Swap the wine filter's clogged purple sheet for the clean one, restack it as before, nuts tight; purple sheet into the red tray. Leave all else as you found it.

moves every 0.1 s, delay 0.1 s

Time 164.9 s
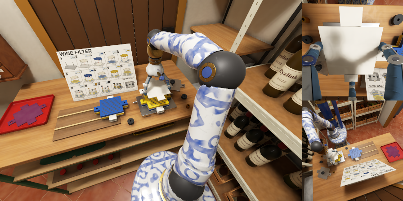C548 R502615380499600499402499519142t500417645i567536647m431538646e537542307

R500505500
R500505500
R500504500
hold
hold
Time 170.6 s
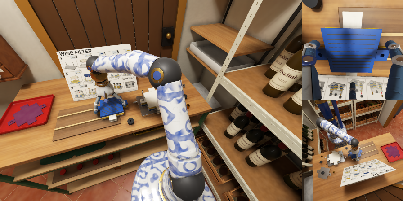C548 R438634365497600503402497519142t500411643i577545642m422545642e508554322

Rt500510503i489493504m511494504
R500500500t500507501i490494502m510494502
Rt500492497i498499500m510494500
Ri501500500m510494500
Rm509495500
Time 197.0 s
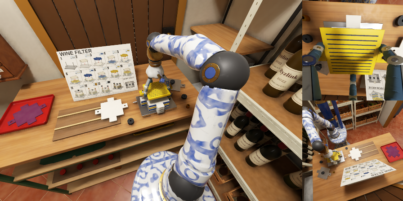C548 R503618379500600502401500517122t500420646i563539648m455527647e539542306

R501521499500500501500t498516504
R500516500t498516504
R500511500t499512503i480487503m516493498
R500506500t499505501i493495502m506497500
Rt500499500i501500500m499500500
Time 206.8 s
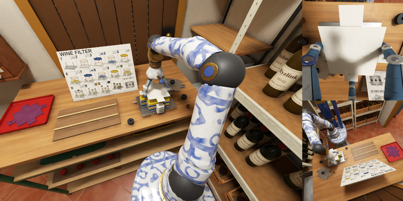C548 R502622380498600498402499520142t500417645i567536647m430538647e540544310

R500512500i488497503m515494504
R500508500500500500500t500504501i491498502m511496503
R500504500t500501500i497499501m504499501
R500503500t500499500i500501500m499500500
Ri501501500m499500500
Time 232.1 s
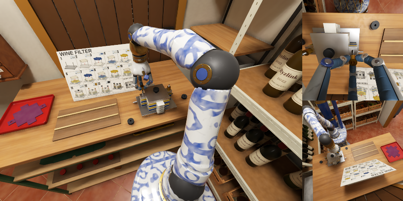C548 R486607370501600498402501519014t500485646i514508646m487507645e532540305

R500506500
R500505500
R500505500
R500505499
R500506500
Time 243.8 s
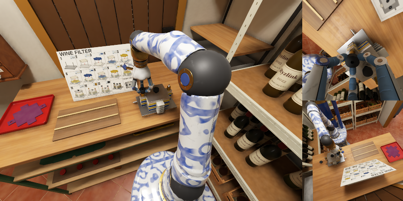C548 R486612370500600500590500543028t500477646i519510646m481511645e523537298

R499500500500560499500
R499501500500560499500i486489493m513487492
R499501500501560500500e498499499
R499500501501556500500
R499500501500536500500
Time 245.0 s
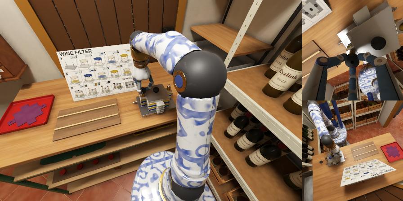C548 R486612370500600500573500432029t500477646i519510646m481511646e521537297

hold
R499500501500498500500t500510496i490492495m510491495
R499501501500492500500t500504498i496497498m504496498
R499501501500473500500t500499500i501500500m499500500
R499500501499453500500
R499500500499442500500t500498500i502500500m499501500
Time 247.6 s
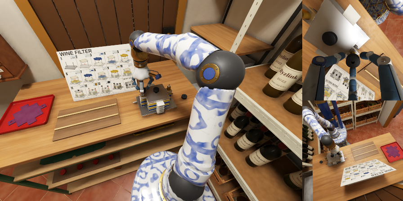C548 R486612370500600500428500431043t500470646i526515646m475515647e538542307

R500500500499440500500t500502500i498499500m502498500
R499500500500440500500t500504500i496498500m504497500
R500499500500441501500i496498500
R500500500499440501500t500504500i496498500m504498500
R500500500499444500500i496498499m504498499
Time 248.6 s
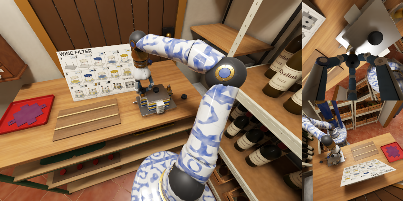C548 R486612370500600500556500417028t500479645i519511645m480510646e548551317

R500499500500524500500e496495495
R500499500500546500500
R500499500501558500500
R500499500501560499500
R500499500500561499500
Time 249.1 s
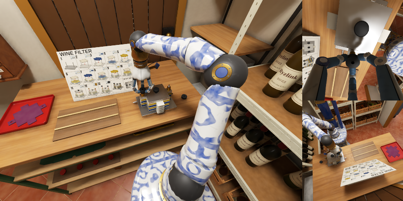C548 R486612370500600500484500401028t500479645i520510645m480511646e542545311

R500499500500561500500
R500499500501560500500e487492489
R500499500501560500500i477490488
R500499500500560500500
R500499500500560499500
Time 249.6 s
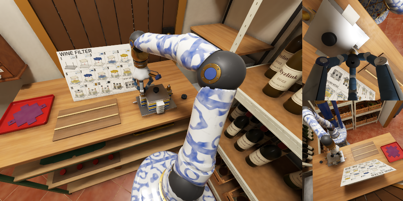C548 R486612370500600500405500469028t500478645i520510645m481511646e535540305

R500499500500559499500
R500499500501560500500
R500499500501560500500
R500499500500560500500
R500499500500560500500t500514493i478491488m521488487
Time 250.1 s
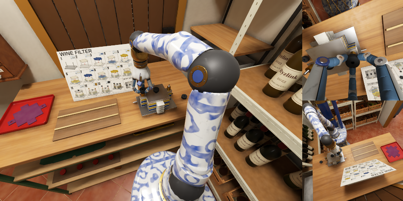C548 R486612370500600500427500568028t500478645i520510645m481511646e529538301

R500499500500560499500e495499498
R500499500500561499500
R500499501500560500500
R500499500501560500500t500515493i476491487m522487487
R500499500501560499500
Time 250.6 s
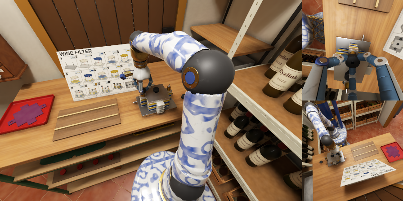C548 R486612370500600500526500597028t500478645i519511645m480510646e525538299

R500499500500560499500
R500499500500560500500
R500499500500560500500m524488486
R500499500501560499500
R500499500501560499500
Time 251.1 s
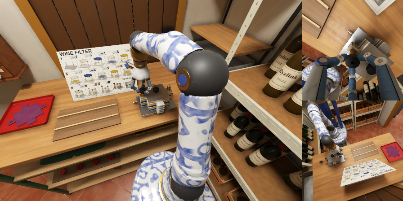C548 R486612370500600500597500523028t500478645i519511645m480510646e522537298

R500499500501560500500t500512495i482492491m518490490
R500499501500560500500t500504499i494497498m506496498e499500500
R499499500500552500500t500499500i501500500m499500500
R499499500500513500500t500498500i501500500m499500500
R499500500500469500500t500498500i501501500m499500500
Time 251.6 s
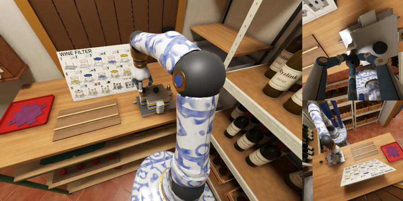C548 R486612370500600500583500445032t500477645i521512646m479512646e521537297

R500500500500445500500t500497500i501501500m498500500
R501500500500440500500i501501499m498501499
R501500500500440500500t500499500i502501499m499502499
R500500500499440500500i501500499
R500500499499440500500t500498500i502501500m498502500e507501504
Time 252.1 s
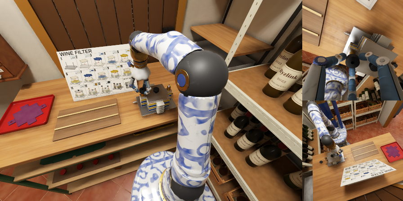C548 R486612370500600501594500533037t500474645i522513645m476512646e522537298

R500500499499439500500t500497501i502501501m498502501
R501499500500440501500i502501501
R500499500500440501500t500498501i502501501
R501500500499440500500
R501500500499439500500
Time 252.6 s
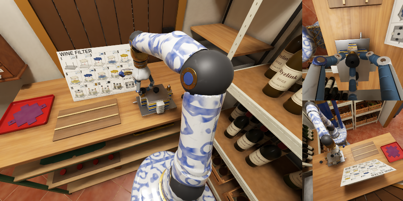C548 R486612370500600500504500600042t500471646i525514646m474514646e526538300

R500500500499440500500t500499500e509503505
R500500500500440500500
R500500500500440501500
R500500500499441501500
R501500500499441500500
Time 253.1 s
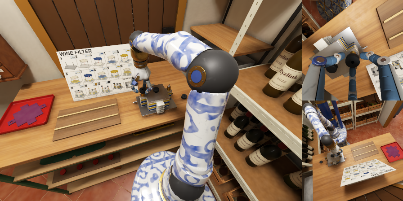C548 R486612370500600500420500560043t500470646i525515646m474515646e529538301

R501500501500440500500e512504508
R500499500500439500500
R500500500500440500500
R499500500500440500500
R500500500499440500500e515508511
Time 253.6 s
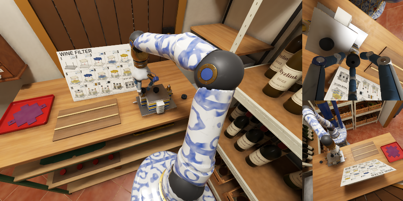C548 R486612370500600500414500449043t500470646i525515646m474515646e536541306

R500500500499440500500
R500500501499440500500t500502500i498499500m502499500
R500499500500440501500t500504500i496498500m504498500
R500500500500440501500t500504500
R500500500500440500500t500504500i496498500m504498500e517516517
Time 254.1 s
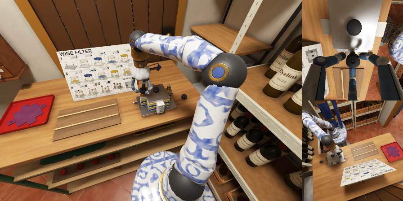C548 R486612370500600500505500400037t500474646i523513646m477513646e544546312

R499500500500444500500t500503499i496498499m504498499
R500500500500464500500t500513495i484490492m517490492
R500500500500486500500t500523489i472484483m528484482
Rt500522489i472483482m530484481
Rt500518491i475485484m526488484
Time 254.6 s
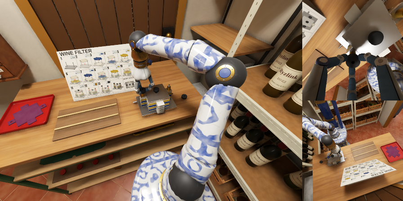C548 R486612370500600500556500417028t500480645i519512645m480510645e548551317

R500499500500504500500t500511495i482488491m520492491
R501499500500524500500t500508496i487491493m516494493
R501499500500546500500t500508497m515494494
R501500500500558500500i485491493m515493493
R501500500500561500500t500512495i482490491m518491491
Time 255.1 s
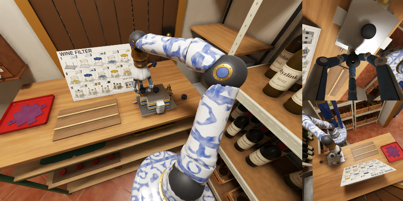C548 R486612370500600500506500400029t500478645i520511646m480510646e544546313

R501500500500561500500t500513494i480490489m519490490
R501500500500560499500t500514494m520490490
R501499500500560499500t500513494m519491490e486491489
R500499500501560499500i481490490
R500500499501561500500
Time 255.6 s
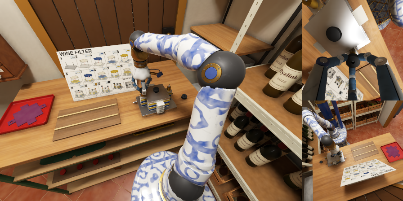C548 R486612370500600500414500448028t500479645i520511645m480510646e536541306

R500500499501560500500
R500499499500560500500
R500499500500560500500
R500500500500560500500e493498496
R500499499500560499500
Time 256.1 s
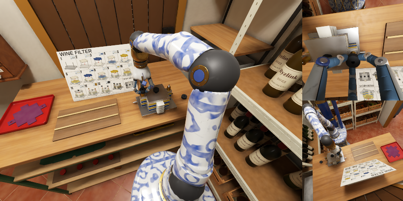C548 R486612370500600500414500551028t500479645i520511645m481510646e530539302

R499499500500560499500
R499500500501560500500
R499499500501560500500
R499499500500560500500i480491490
R499500500500560500500
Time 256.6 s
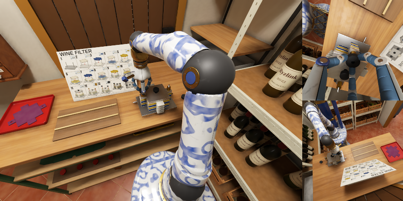C548 R486612370500600500494500600028t500478645i520511645m480510646e526538300

R499500501501560499500
R499499501501560499500
R499499501500560500500e497500499
R499500501500560500500
R500500501500561499500
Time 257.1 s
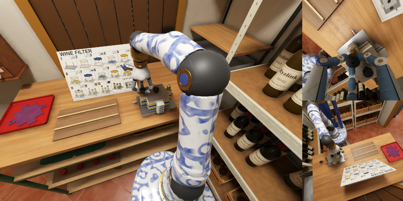C548 R486612370500600500590501544028t500479645i519512645m480510646e523537298

R500499501501560499500
R500499501501561499500t500509496i485493493m515494493
R500500501501560500500t500503499i495497498m505498498
R500500501500553500500t500499500i501500500m499500500
R500499501500513500500i501500500m499500500
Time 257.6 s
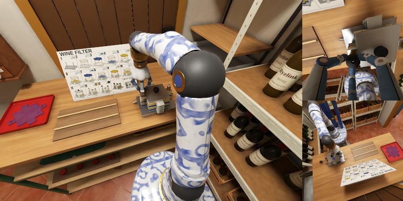C548 R486612370500600500583500444030t500478645i521512646m479511646e520537297

R500500501500468500500t500498500i501501500m499500500
R500500500500444500500t500498500i501501500m499501500e507501503
R501500499500440500500t500497500i502501500m499502500
R501500500499440500500i502501499m499502499
R500500499499440500500
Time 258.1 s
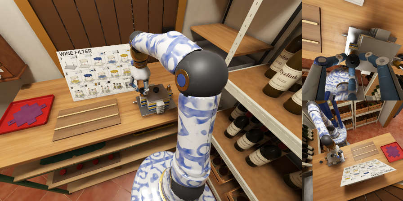C548 R486612370500600500597500523037t500475645i523514646m476512646e522537298

R500500500499440500500t500498500i502500500m499502500
R501500500500439501500t500497501i502500501m499502501
R500500500500440501500t500497501m499502501
R500499499500440500500e508501504
R500499499499440500500
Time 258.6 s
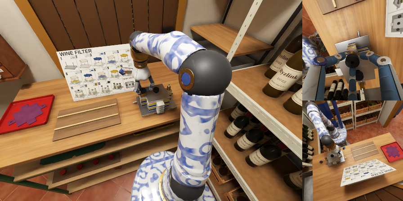C548 R486612370500600501526499597042t500471646i525514646m475514646e525537299

R501500500499440500500t500499500
R501500500499440500500
R501500500500440500500i501500500
R501500501500440501500
R500500501499440501500
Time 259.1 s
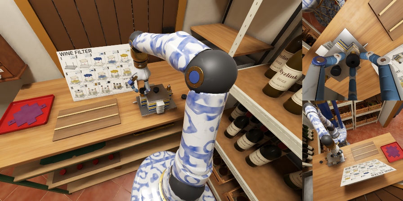C548 R486612370500600501427500568043t500471646i526514646m475514646e529538301

R500500500499440500500e511504508
R500500500500440500500
R500500500500440500500
R500500500500440500500
R500500500499440500500
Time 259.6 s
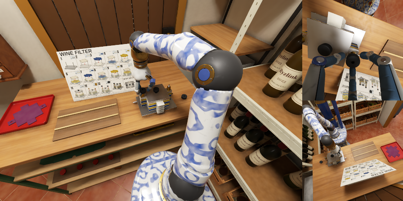C548 R486612370500600500405500468043t500471646i526514646m475514646e534540304

R500500500499440500500e515508512
R500500501500440500500
R500499500500440501500t500502500i498499500m502499500
R499500500499441501500t500504500i496498500m504498500
R499500500499440500500e517514517
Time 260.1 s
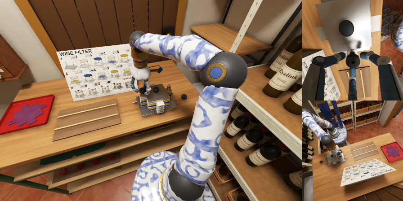C548 R486612370500600500484500401040t500472646i525514646m476514646e542545311

R500500500500440500500t500504500i496498500m504498500
R500500500500444500500i496498499m504498499
R500500500500464500500t500512495i484491492m517490492
R500500500500486500500t500521489i472484483m529484482
Rt500521489i472483482m529484481
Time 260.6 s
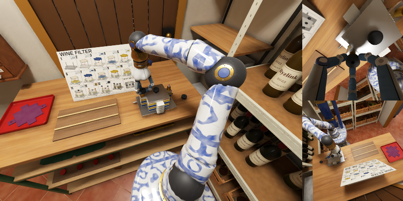C548 R486612370500600500556500417029t500478645i520512645m480511646e547550317

Rt500516493i478486487m524487486
R500499501500504500500i478486487
R500499501500524500500
R500499500500546500500
R500499500501558500500
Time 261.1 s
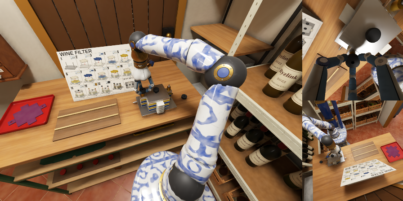C548 R486612370500600500526500404028t500479645i520512645m481511646e545548314

R500499501501560500500t500515493i478487488m522487487
R501499501500561500500
R501499501500561500500t500514493i479488488m520487488e486491489
R501499500500561499500
R501499500501560499500t500513494i480489489m519488489
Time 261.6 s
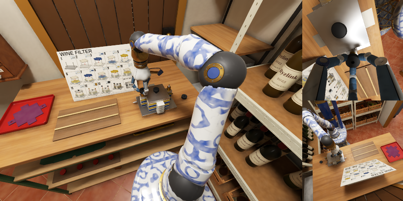C548 R486612370500600500427500431029t500479645i520512646m481511646e537542307

R500499500501560499500
R501499500501560500500
R501499500500560500500m519488489
R500499500500560500500
R500499500500560500500e493498496
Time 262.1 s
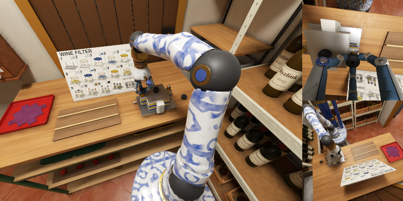C548 R486613370500600500405500531029t500478645i520512646m481511646e530539302

R500499499501561499500
R500499500500560499500
R500499500500560500500
R500499500501560500500
R500499499501560499500
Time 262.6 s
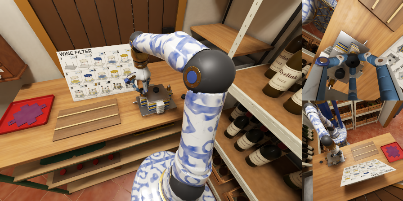C548 R486613370500600500483500599029t500478645i520511645m481511646e526538300

R499499500500560499500t500515493i479489488m519487488
R499499500500560500500
R499499500501560500500
R499499500501560500500m521487488e497500498
R499499500500561499500
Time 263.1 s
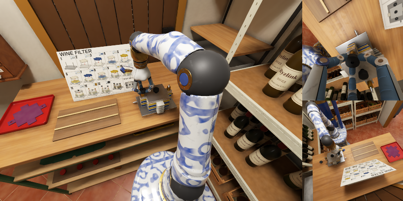C548 R486613370500600500579500562029t500478645i519512645m480510646e523537299

R499499500500560499500t500516493i479488488m522487487
R499499500501560499500
R499499501501560500500t500512495i484490492m517490491
R499499501501560500500t500504499i494496498m506496498
R499499501500553500500t500499500i501500500m499500500
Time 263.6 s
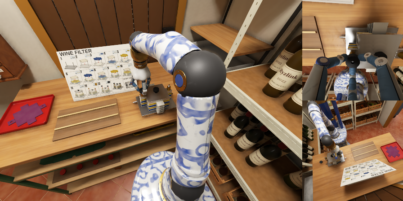C548 R486612370500600500592500460029t500478645i520513646m480511646e521537297

R499500501500513500500t500498500m499500500
R500500500500469500500t500497499i501500499m498500499
R500500500500445500500t500497500i501500499m498500499
R500500500500440500500t500497500i502501499e507500504
R500500500500439500500i501501500m498501500
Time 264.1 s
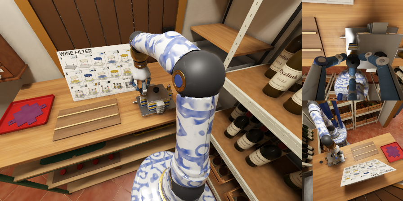C548 R485612370500600500600500501036t500475645i522514645m476512646e522537298

R501500500500439500500t500499500
R500500499499440500500m499501500
R501500499499440500500t500498501i502500501
R501500500499440501500t500497501m499501500
R501499500499440501500i503501501m499501501
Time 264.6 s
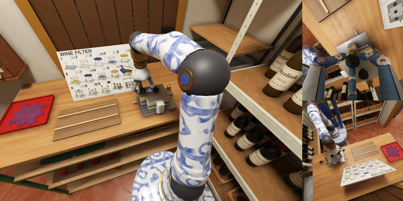C548 R486613370500600500546500589040t500472646i524514646m475514646e524537299

R500499500500440500500e508502504
R500500500500440500500
R501500500500440500500m500501500
R501500500499440500500
R500500499499440500500
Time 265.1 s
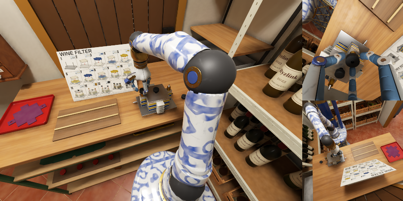C548 R486612370500600500443500582043t500471646i526515646m475515647e528538301

R500500500499440501500
R500500500500440501500e511503507
R500500501500440500500
R501500501500440500500
R500500500499440500500
